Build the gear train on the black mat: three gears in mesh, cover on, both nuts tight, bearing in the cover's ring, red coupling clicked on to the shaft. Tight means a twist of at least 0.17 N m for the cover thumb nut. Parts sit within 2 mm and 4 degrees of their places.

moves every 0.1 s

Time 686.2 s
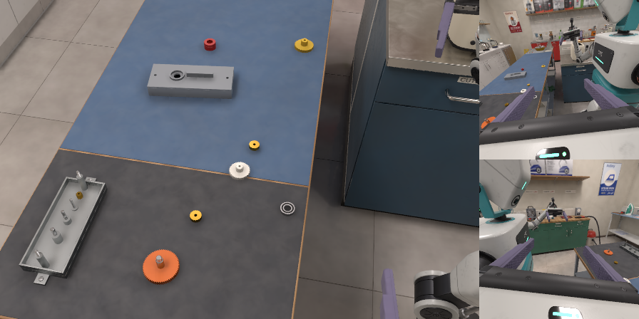C551 R607633414462519409410516541128e657691477 L566644315517529594599495484128e608673230

hold
R500497500 L500497500
R500491500e500491500 L500491500e500491500
R500483500e500483500 L500483500e500482500
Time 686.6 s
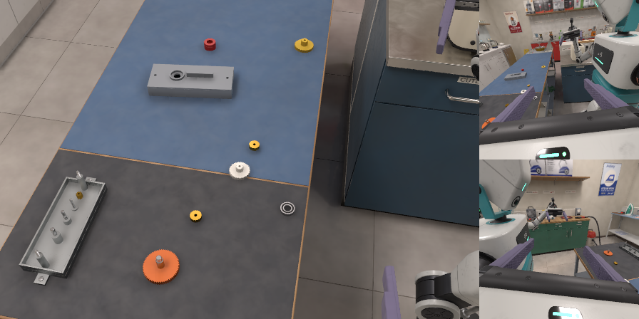C551 R607630414462519409410517541128e657689478 L566640315517529594599495484128e608671230

R500477500e500477502 L500477500e499477500
R500476500e499476503 L500476500e499477499
R500479500e499479501 L500479500e500479500
R500480500e500481500 L500480500e500481500
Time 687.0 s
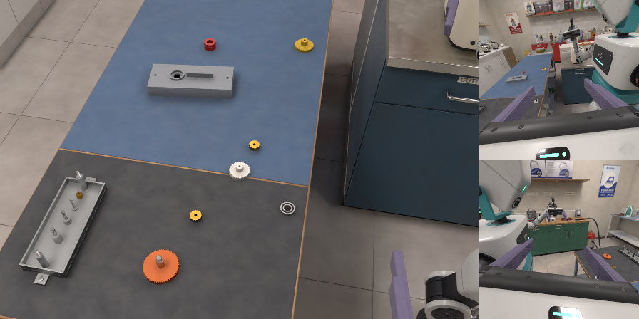C551 R607620414462519409410516541128e657679478 L567630315517529594599495484128e608661230

R500482500e500482499 L500482500e500482501
R500487500e501487495 L500487500e502486502
hold
hold
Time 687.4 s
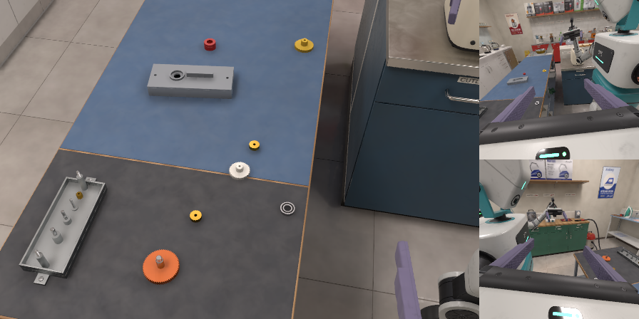C551 R607616414462519409410516541128e657674477 L567626315517529594599495484128e608655230

hold
hold
hold
B501500499
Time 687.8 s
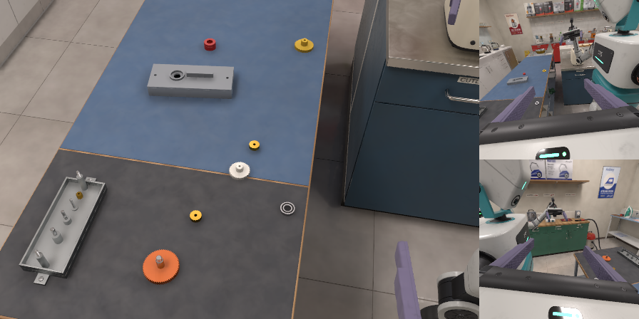C551 R607616414462519409410516541128e657674477 L567626315517529594599495484128e608655230

B504500493
B509500483
B516500472
B522499462
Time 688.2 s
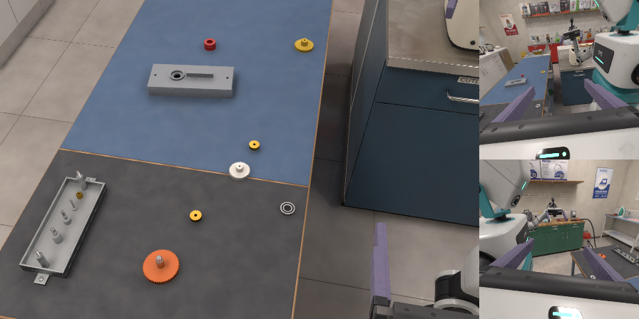C551 R606616419456519412413516547128e659674478 L560626323522529593597495478128e598655234

R499501501 L498501502 B527499452
L499500502 B531498444
R500500501 B534498437
R500500501 B538498432
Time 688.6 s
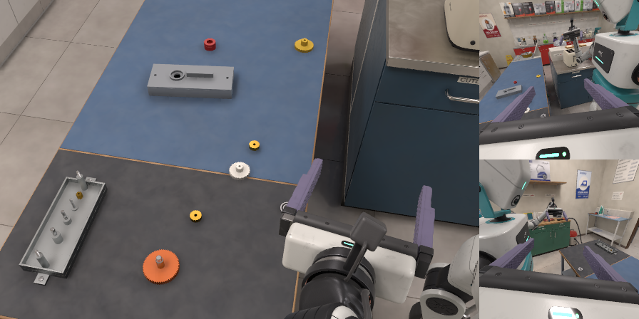C551 R605616433441519421423516561128e668674481 L542626347539529587592495461128e566655251

B540497427
B542497424
B543497423
B543497423
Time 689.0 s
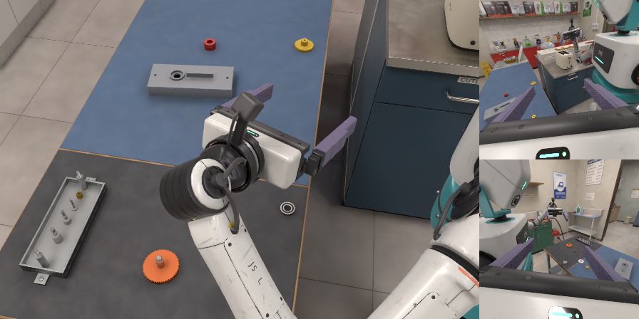C551 R608616451425519437439516578128e680674483 L526626382558529576580495440128e528655282

B542497424
R501500500 B540497427
B538497432
B534498438
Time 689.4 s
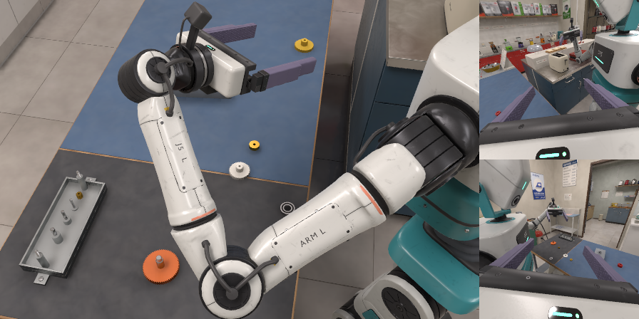C551 R614616467413519455458516589128e692674482 L519626417574529561565495424128e499655321

B530499445
B526499453
B521499462
R500500500 B515499472
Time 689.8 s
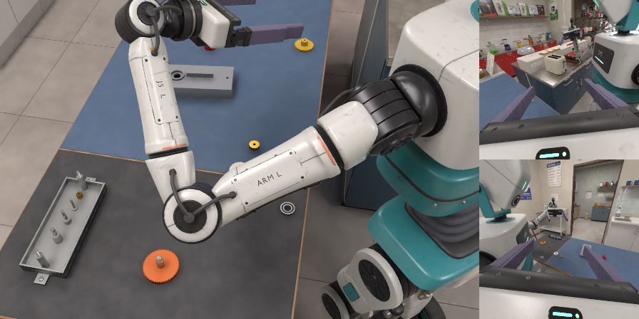C551 R620616475407519467470517594128e699674480 L519626440581529550554495416128e484655349

B509500483
R499499499 L500500498
L499500498
hold
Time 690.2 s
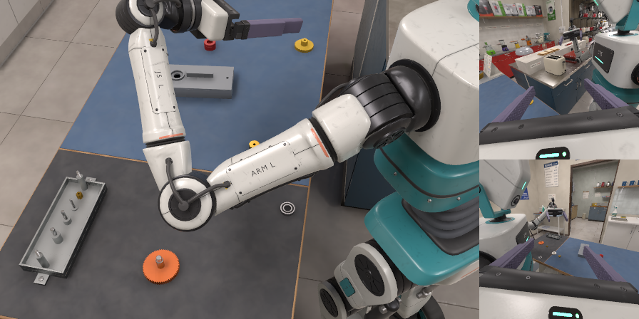C551 R620616476407519469472516595128e701674480 L519626442582529549553495415128e482655355

hold
hold
hold
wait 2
L501501501499500501500
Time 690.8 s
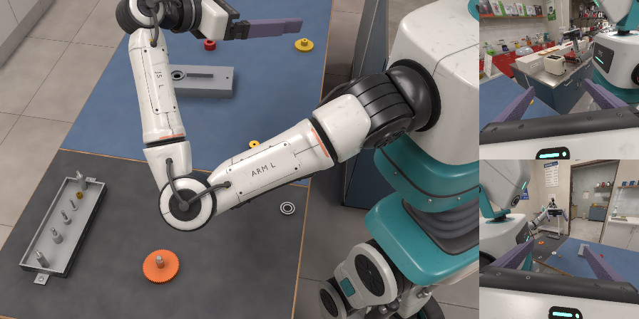C551 R620616476407519469472516595128e701674480 L519626442582529549553495415128e482655355

L503503503499500502500
L505506505498500503500
L506508507497500505500
L507510508496500507500e495482497
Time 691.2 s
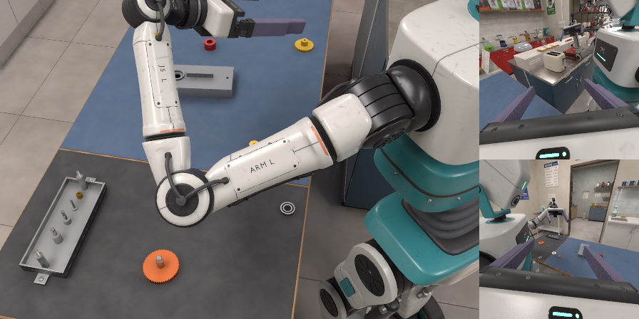C551 R620616476407519469472516595128e701674480 L521628444581535548553495415128e481652355

L507514508496500508500e495479497
L506517508495499508500e496479495
L505520507494498509500e497477493
L502524505494497510500e499474490
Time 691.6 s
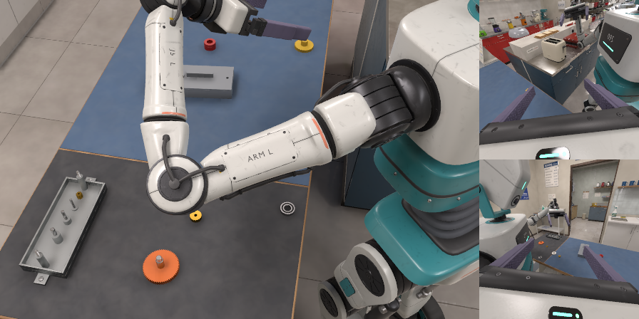C551 R620616476407519469472516595128e701674480 L524636448575549545554495416128e479642353

L499527503494496511500e500473489
L495529501493496511500e501471486
L490529498493495510500
L487530494494493510500e507470481
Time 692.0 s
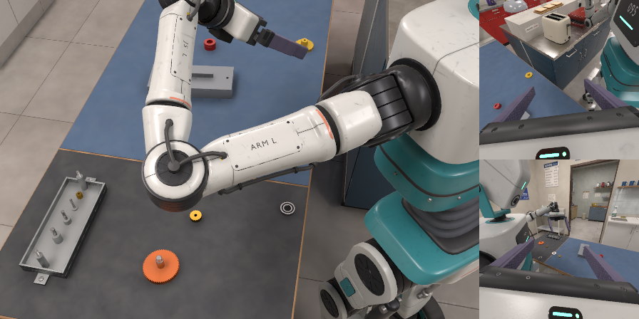C551 R620616476407519469472516595128e701673479 L522648448563565544560496420128e480631348

L484532490494492510500e510470476
L481530486494492509500e512476477
L479528483495491507500e515480476
L479529480496490506500e518482475
